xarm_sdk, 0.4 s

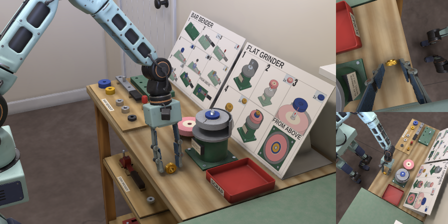R 511 -19 31, 0 -26 -97, -100 -1 0, 48. Base. Camera 47 -1066 798, 36 81 -46, 91 -41 -2
arm.set_servo_cartesian([510.6, -18.5, 31.3, -179.9, -15.0, -89.3])
arm.set_gripper_position(295)
base.move(0.0, 0.0, 0.0)

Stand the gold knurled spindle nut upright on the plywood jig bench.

arm.set_servo_cartesian([509.2, -13.1, 26.7, -179.9, -31.5, -89.4])
base.move(-0.1, 0.1, 0.0)
